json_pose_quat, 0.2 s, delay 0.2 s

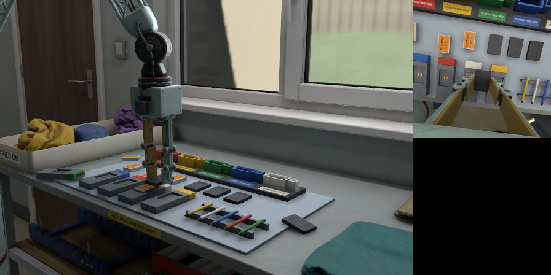R 385 -490 79, 1 -2 -100, 1 -100 2, 46. Base. Camera -403 -1354 439, 73 64 -22, 66 -75 0
{"arm": {"position": [0.385, -0.490, 0.079], "rotation": [0.010, 1.000, 0.007, 0.004], "gripper": 0.046}, "base": [0.000, 0.000, 0.000]}

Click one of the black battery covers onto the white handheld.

{"arm": {"position": [0.367, -0.455, 0.068], "rotation": [0.001, 1.000, 0.007, -0.001], "gripper": 0.034}}
